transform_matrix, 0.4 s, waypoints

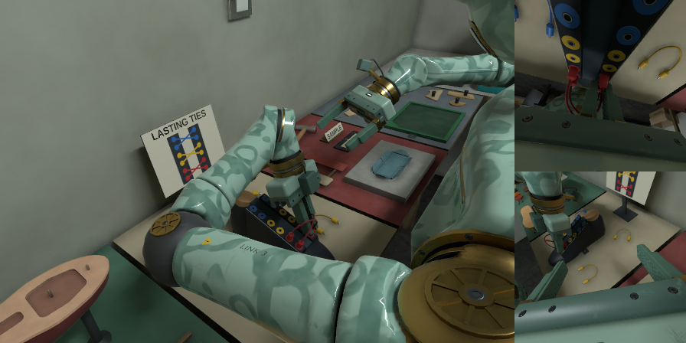R 438 -205 190, 40 75 -53, 88 -48 -2, 110. L 380 -11 82, -41 1 -91, 4 -100 -3, 9. Base. Camera 127 432 549, 55 -63 -55, -77 -64 -3
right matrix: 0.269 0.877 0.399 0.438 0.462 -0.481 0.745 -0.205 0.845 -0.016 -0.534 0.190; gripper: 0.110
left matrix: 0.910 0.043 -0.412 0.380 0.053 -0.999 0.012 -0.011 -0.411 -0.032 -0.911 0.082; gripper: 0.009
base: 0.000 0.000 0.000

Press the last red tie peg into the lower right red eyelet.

right matrix: 0.270 0.877 0.398 0.440 0.462 -0.481 0.745 -0.205 0.845 -0.017 -0.535 0.190
left matrix: 0.916 0.045 -0.398 0.380 0.054 -0.998 0.011 -0.011 -0.397 -0.031 -0.917 0.082; gripper: 0.000
